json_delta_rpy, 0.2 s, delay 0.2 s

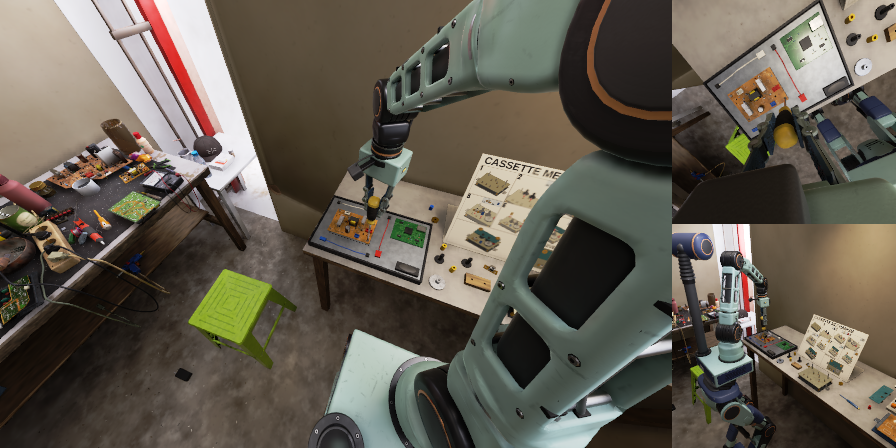R 400 213 1004, 3 0 -100, -28 -96 -1, 28. Base. Camera -12 162 1462, 56 22 -80, 37 -93 0

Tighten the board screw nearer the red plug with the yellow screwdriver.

{"arm": {"position": {"x": -0.5, "y": -1.9, "z": -0.1}, "rotation": {"roll": 0.2, "pitch": 0.2, "yaw": -22.1}, "grip": 0.14}}
